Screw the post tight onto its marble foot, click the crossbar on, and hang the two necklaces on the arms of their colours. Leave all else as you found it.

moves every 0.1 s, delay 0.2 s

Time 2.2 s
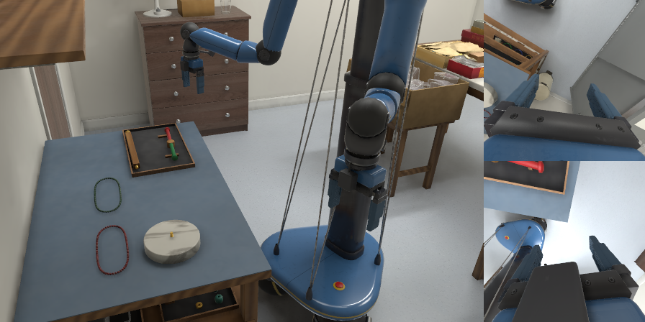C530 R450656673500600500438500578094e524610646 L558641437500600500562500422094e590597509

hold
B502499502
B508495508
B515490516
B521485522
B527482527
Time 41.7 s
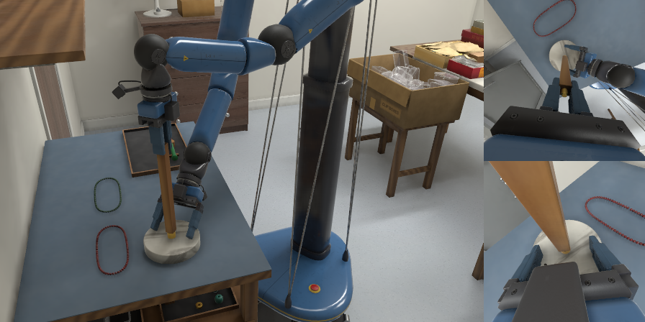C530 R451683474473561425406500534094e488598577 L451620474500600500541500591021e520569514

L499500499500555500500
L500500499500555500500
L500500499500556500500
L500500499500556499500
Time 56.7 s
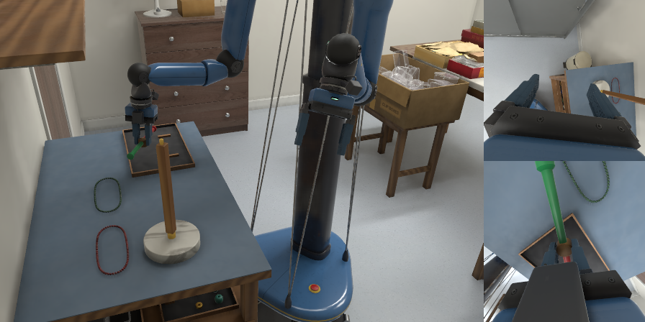C530 R416664568494600492401495516029e489610614 L543617468477587456403475501094e586612552

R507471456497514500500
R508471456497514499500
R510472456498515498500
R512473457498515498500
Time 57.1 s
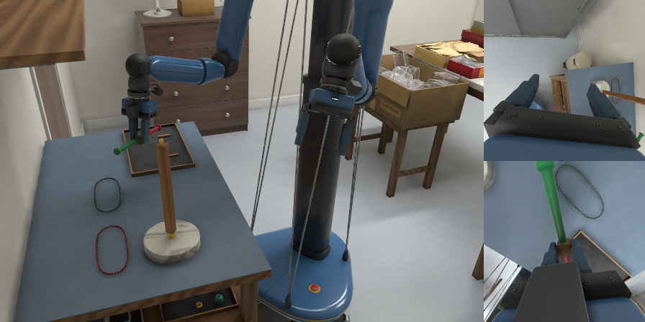C530 R418653551491599490406495535029e485609606 L543617468477587456403475501094e586612552

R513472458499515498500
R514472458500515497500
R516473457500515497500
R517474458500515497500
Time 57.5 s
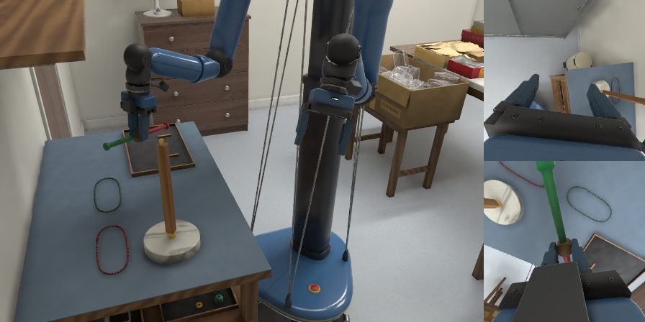C530 R424639529492599490419499558029e479604595 L543617468477587456403475501094e586612552

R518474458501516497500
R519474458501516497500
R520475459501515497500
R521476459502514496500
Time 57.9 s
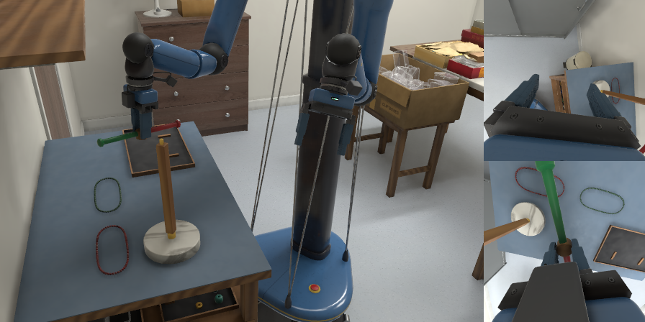C530 R432628510494600493435501576029e476596580 L543617468477587456403475501094e586612552

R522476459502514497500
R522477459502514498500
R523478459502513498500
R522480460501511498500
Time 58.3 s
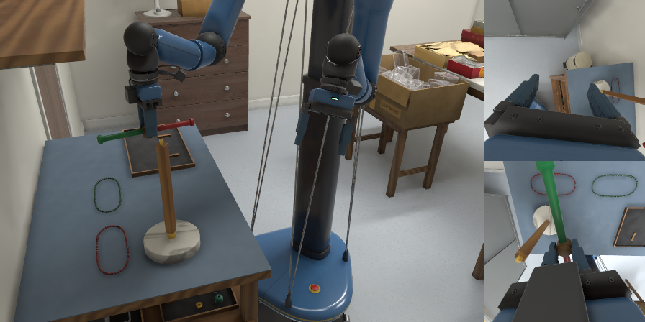C530 R441617491498600498454501589029e475584563 L543617468477587456403475501094e586612552

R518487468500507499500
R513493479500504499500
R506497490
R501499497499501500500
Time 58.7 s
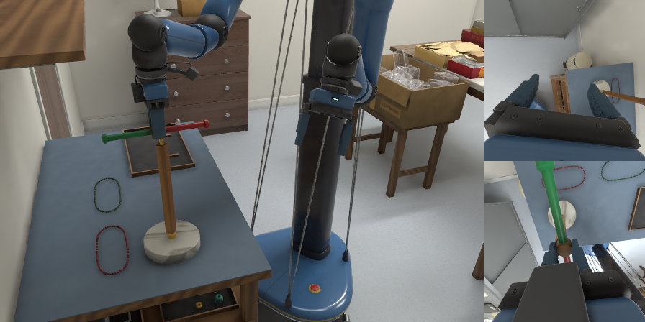C530 R450610475500600500467499595029e477569550 L543617468477587456403475501094e586612552

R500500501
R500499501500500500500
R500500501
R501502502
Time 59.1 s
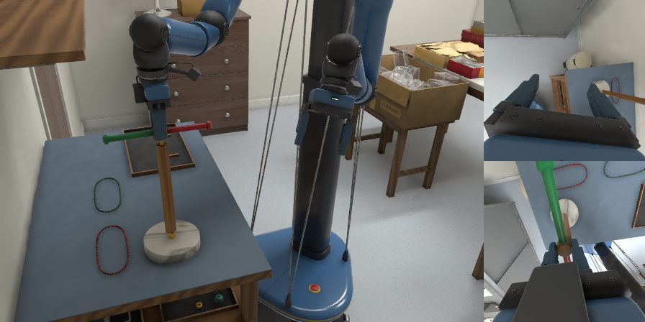C530 R451610474500600500469500595029e477566548 L543617468477587456403475501094e586612552

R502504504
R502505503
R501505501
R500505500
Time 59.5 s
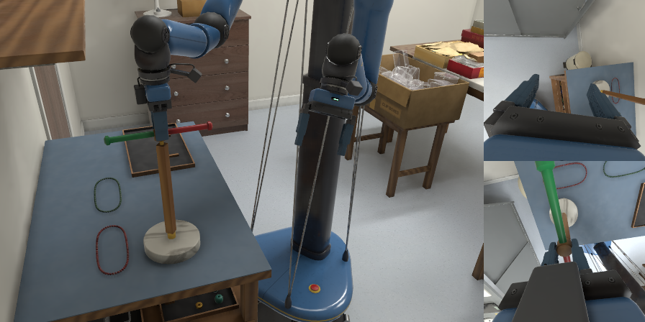C530 R451611475500600500469500595029e477568549 L543617468477587456403475501094e586612552

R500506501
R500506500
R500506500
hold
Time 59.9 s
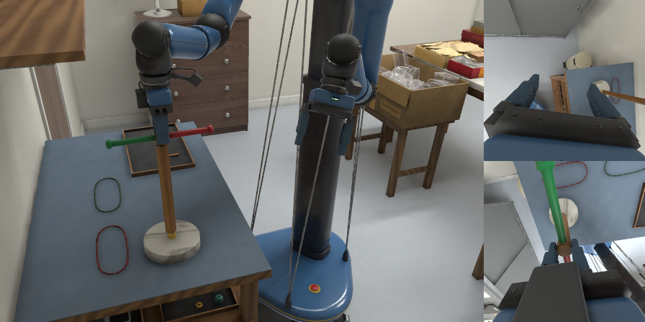C530 R451614475500600500469500595029e478568549 L543617468477587456403475501094e586612552

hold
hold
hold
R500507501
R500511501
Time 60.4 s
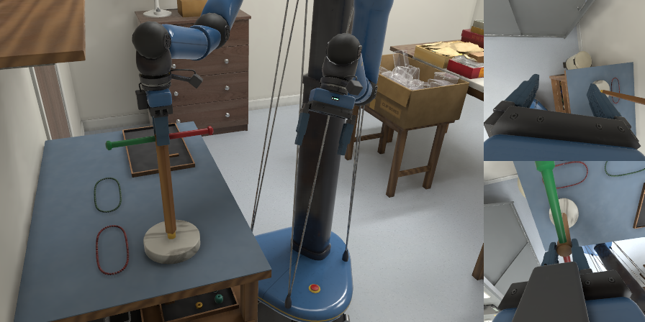C530 R451614475500600500469500595029e478568549 L543617468477587456403475501094e586612552

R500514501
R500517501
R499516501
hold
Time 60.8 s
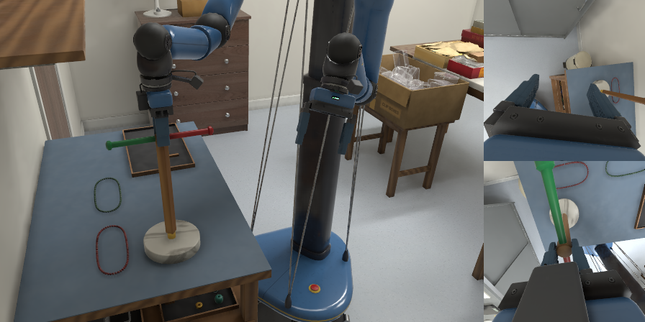C530 R452615475499600499469501595030e478569549 L543617469477586456403474501094e586612552

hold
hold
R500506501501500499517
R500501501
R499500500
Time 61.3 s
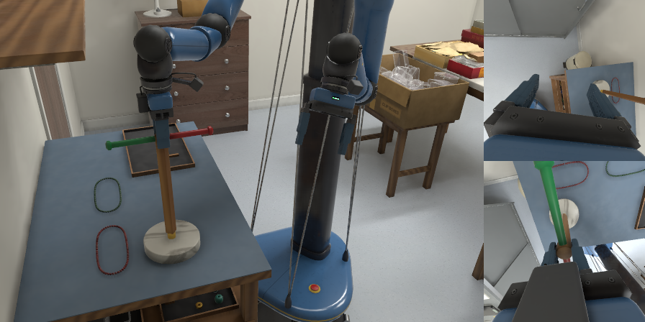C530 R452616475499600499469500595029e478569549 L543617468477587456403474501094e586612552

R500502501
R501511501
R501523501
R501529501
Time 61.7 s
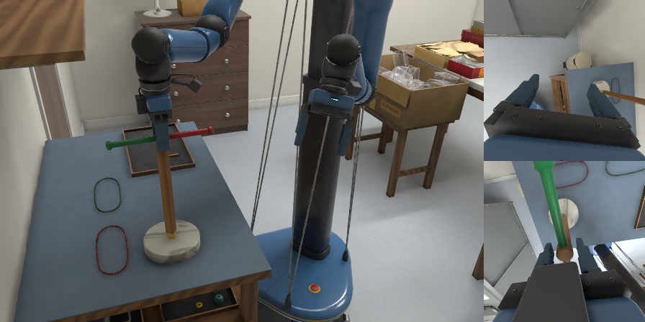C530 R451617475500600500469500595046e478569549 L543617468477587456403475501094e586612552

R500529500
R499522500
R499514500
R500510500
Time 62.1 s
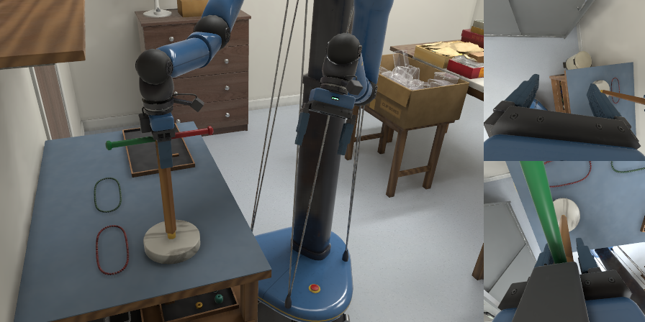C530 R452629475500600501469500595046e478570550 L543617468477587456403475501094e586612552

R501512501
R501517501
R500520501
R500520502
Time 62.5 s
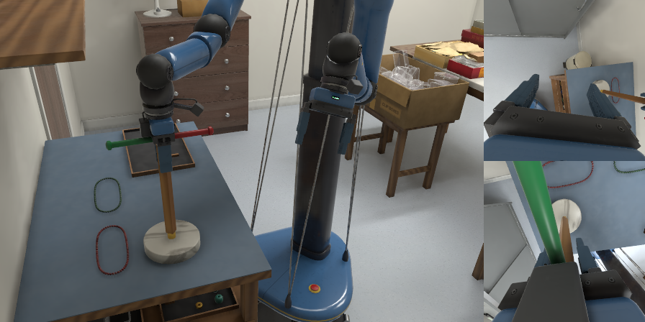C530 R451631475500600499469501595046e478569550 L543617469477586455403474501094e586612552

R500518502
R500507502
R500493502502500500493
R500477501501500500500
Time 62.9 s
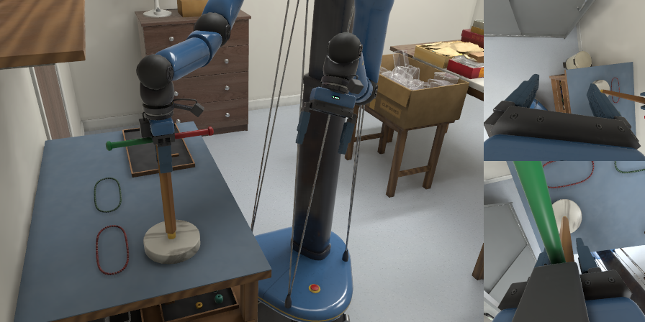C530 R451631475500600499469501595046e478569549 L544617469477586455403474501094e586612553

R501463500
R502462502
R502468502
R500483501
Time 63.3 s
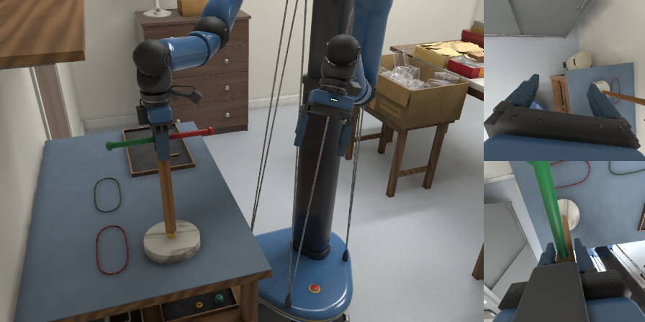C530 R451621474500600500469500595039e478570550 L543617467477587456403475501094e586612552

hold
R499501499
R499501499500500500461
R500500500
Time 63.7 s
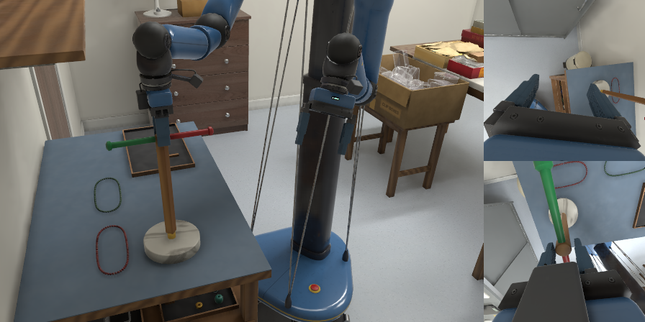C530 R452614475500600500469500595039e478569549 L543617468477587456403474501094e586612552

hold
hold
R501499501
hold
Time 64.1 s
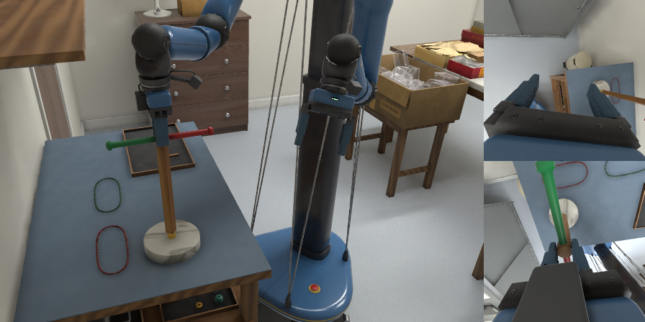C530 R451615475500600500469500595029e478569549 L543617468477587456403475501094e586612552

hold
hold
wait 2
R501498501
R501496501
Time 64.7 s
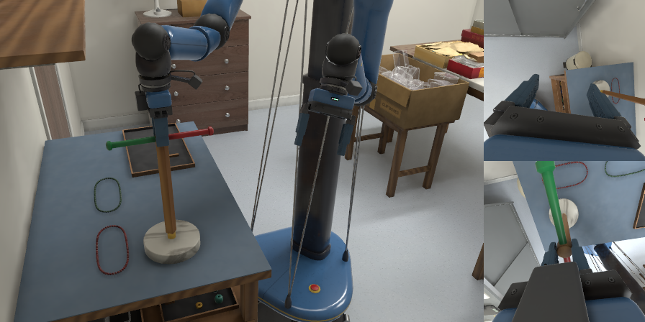C530 R451615475500600500469500595029e478569549 L543617468477587456403475501094e586612552

hold
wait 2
R501498501
R501499501500500500515
hold
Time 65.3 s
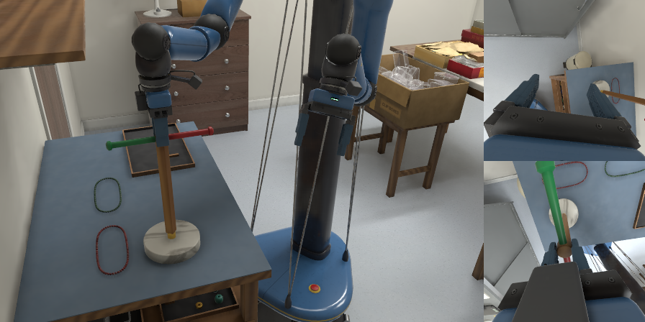C530 R451615475500600500469500595029e478569549 L543617468477587456403475501094e586612552

hold
hold
R500500501500499500500
R498493501500493500500
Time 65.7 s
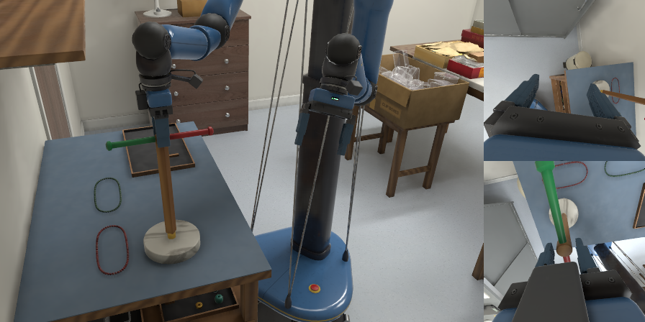C530 R451614475500600500469500595044e478568549 L543617468477587456403475501094e586612552

R497485502500487500500
R495483504499484500500
R493486506499482500500
R491489507499482500500
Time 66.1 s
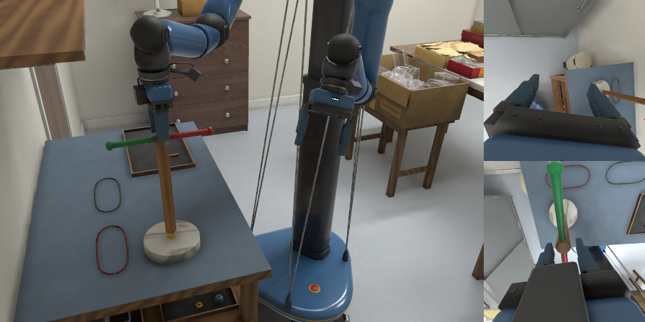C530 R450610475500600500456500590044e477568549 L543617468477587456403475501094e586612552

R489492507499482500500
R489496508500482500500
R489498508500483501500
R489500508500483501500
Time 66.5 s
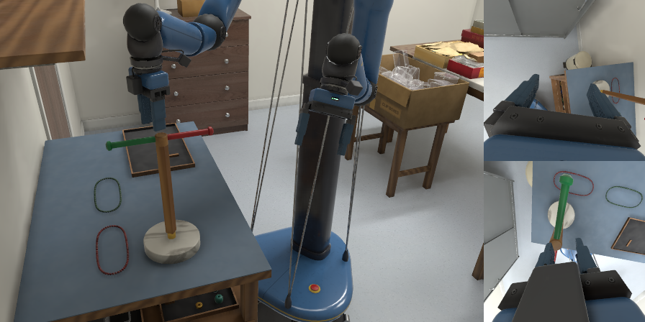C530 R447606478500600498436501577044e475569550 L543617468477587456403475501094e586612552

R489501509500482501500
R490502509499482501500
R490504509499482500484
R491505509500483500500
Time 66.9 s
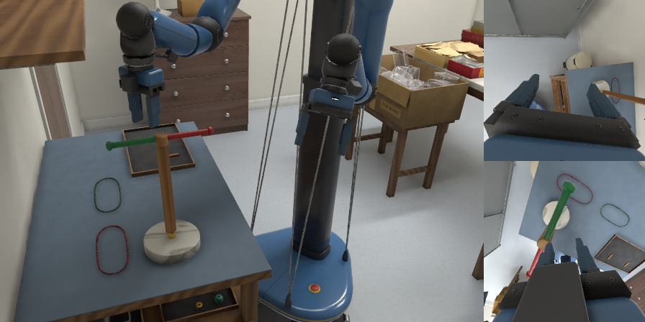C530 R442606482499600498417501556044e473571553 L543617468477587456403475501094e586612552

R491505508500483501500
R492507507500482501500
R493508507501482501500
R493508507501483501500
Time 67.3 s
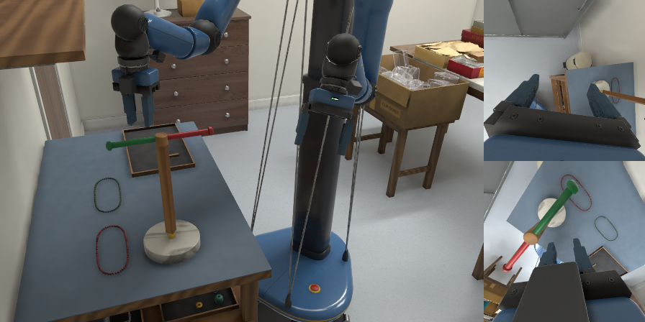C530 R437608486499600497404500528029e471574556 L543617468477587456403475501094e586612552

R493509507500483500500
R494509507500482500500
R494509506500482501500
R494510505500483501500
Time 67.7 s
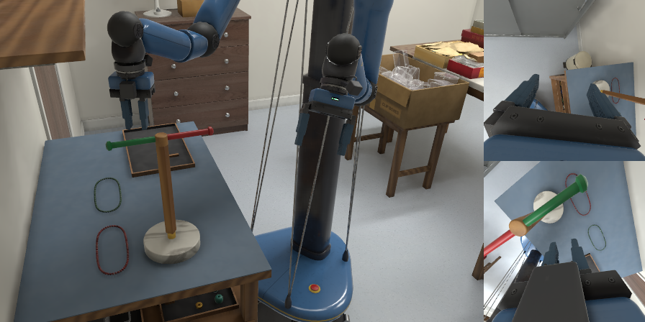C530 R434612488500600497400500504028e470576558 L543617468477587456403475501094e586612552

R495510505501483500500
R495510505501482500500
R495510504501482501500
R495510504501482501500
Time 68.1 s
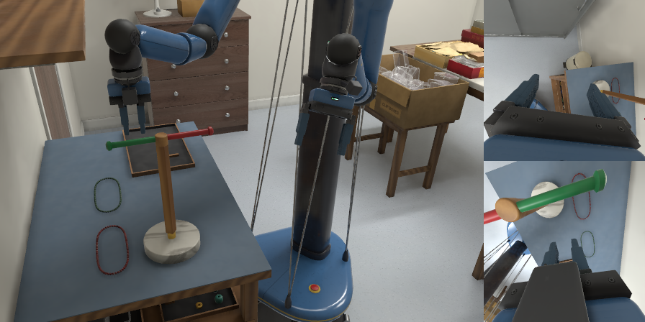C530 R432617491500600498404499474028e469578560 L543617468477587456403475501094e586612552

R494510504500482500500
R493510503500483500500
R492510502501483500500
R490509502501482500500
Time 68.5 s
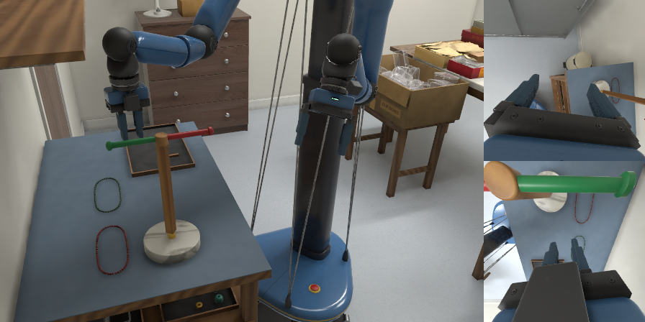C530 R429622493500600499415499448028e469579561 L543617468477587456403475501094e586612552

R489509501500482500500
R488508501500484500500
R487506501500487500500
R492503500500492500500
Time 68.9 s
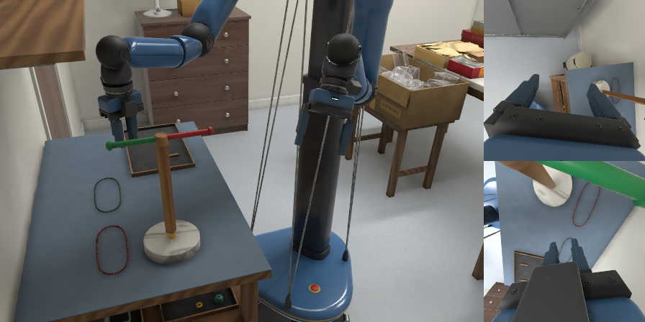C530 R425626493500600500432500427028e466577561 L543617468477587456403475501094e586612552

R498501500
hold
hold
hold
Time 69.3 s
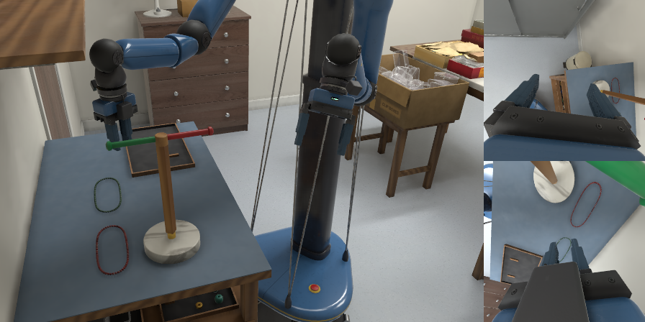C530 R422627493500600500440500420028e464575561 L543617468477587456403475501094e586612552

hold
R501499500
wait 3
R500501500 L500501500
R500504500e500504500 L500504500e500505500
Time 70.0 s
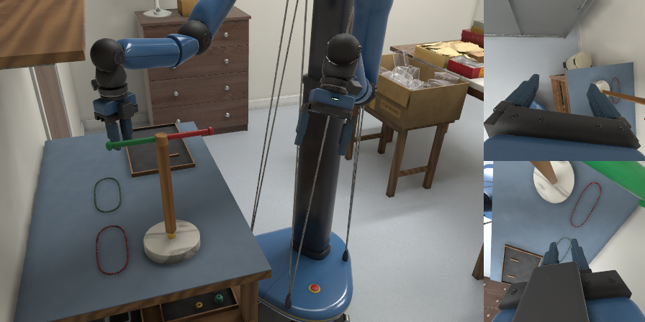C530 R422627493500600500440500420028e465576561 L543617468477587456403475501094e586612552

R500509500e500510500 L500509501e500510500
R500514500e500515500 L500514501e500515500
R500518500e500518500 L500519500e500518500
R500522500e500520500 L500523500e501520502
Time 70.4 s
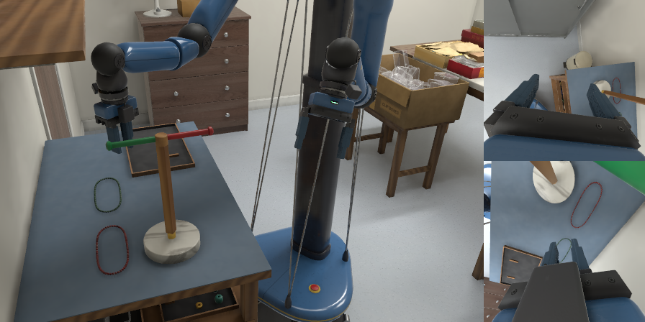C530 R422630493500600500440500420028e465578561 L543620468477587456403475501094e586614553

R500525500e500521500 L500525500e501520503
R500524500e500521500 L500523500e501520502
R500521501e500520500 L500520500e500520500
R500519501e500520500 L500519500e500520500
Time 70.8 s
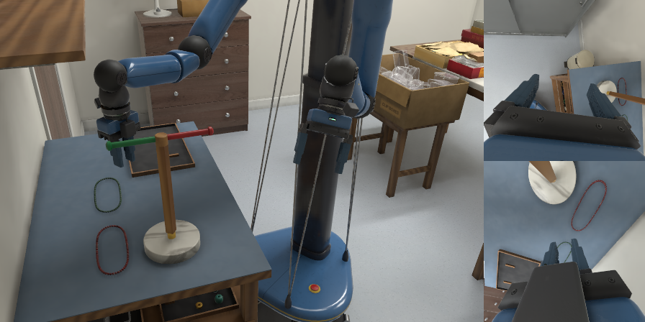C530 R422641493500600500440500420028e465586561 L543631468477587456403475501094e587623553

R500518500e500520500 L500518500e500520499
R500519500e500520500 L501519500e500520500
R500518500e500520500 L501518500e500520499
R500519500e500520500 L500519500e500520500
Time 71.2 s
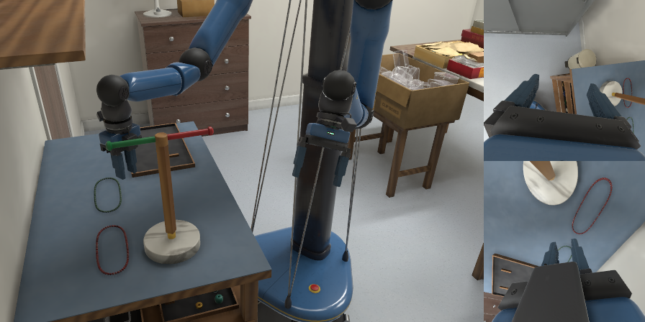C530 R422650493500600500440500420028e465595561 L543640468477587456403475501094e587632554

R500519500e500520500 L500519500e500520500
R501520500e501520500 L500520501e500520500
R501521500e501520500 L500520501e500520501
R500520501e500520500 L500519500e500520500
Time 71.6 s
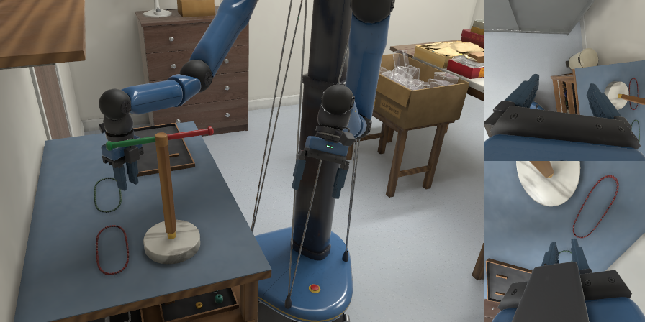C530 R422658493500600500440500420028e465604561 L543649468477587456403475501094e587641553

R500518501e500520500 L500519500e500520500
R500519500e500520500 L500519500e500520500
R500519500e500520499 L500519500e500520500
R500519500e500519499 L500519500e500520500
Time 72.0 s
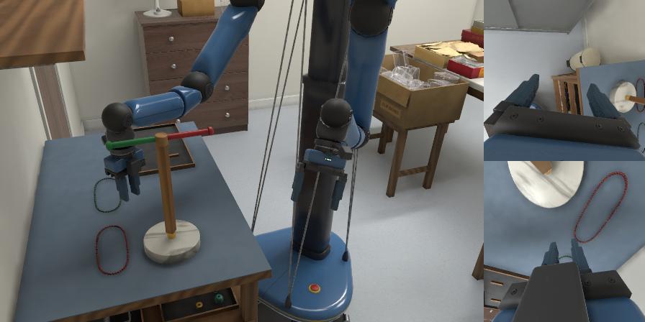C530 R422667493500600500440500420028e465613561 L543657468477587456403475501094e587649554

R500519500e500519500 L500519500e500520500
R500519500e500520500 L500520500e500520500
R500520500e500520500 L500520500e500520500
R500518500e500520500 L500518501e500520500
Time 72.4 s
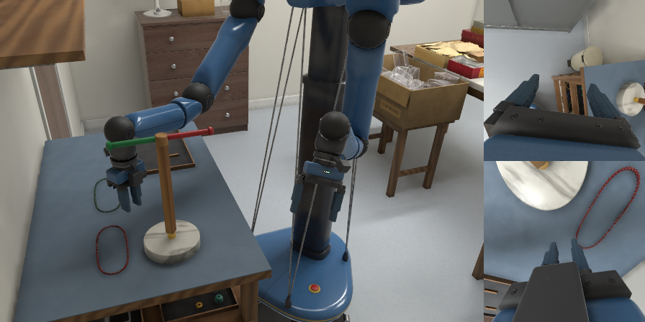C530 R422676493500600500440500420028e465622561 L543666468477587456403475501094e587658553

R500514500e500520499 L500514501e499520497
R500509500e500515499 L500509500e498516496
R500504500e500507500 L500505500e499507498
L501502500
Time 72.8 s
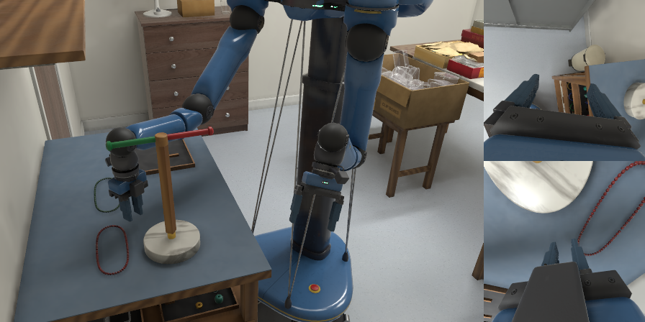C530 R422684493500600500440500420028e465631561 L543674468477587456403475501094e587667553

hold
hold
hold
R490504499
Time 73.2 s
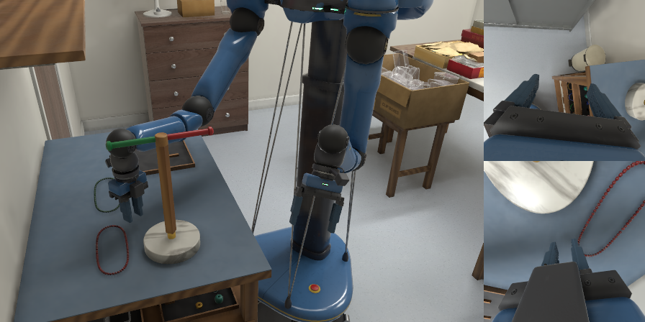C530 R422684493500600500440500420028e464632561 L543674468477587456403475501094e586669552

R480506497
R477506497
R479507498
R488508499
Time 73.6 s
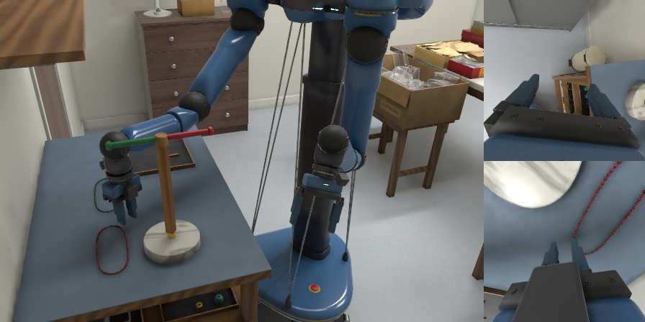C530 R416686492500600500440500420028e462629559 L543674468477587456403475501094e586669552

R496508500
R499508500
R500509500
R500509500
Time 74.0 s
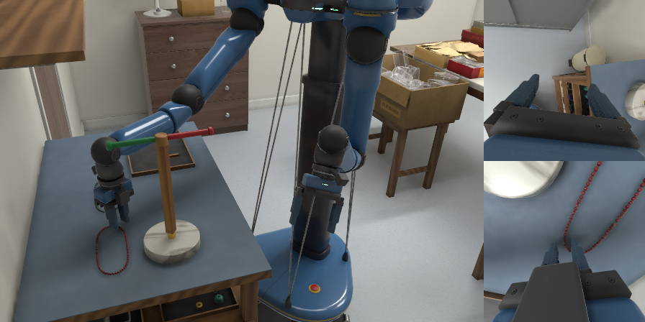C530 R412690492500600500440500420028e457622557 L543674468477587456403475501094e586669552

R500508500
R500505500
hold
hold
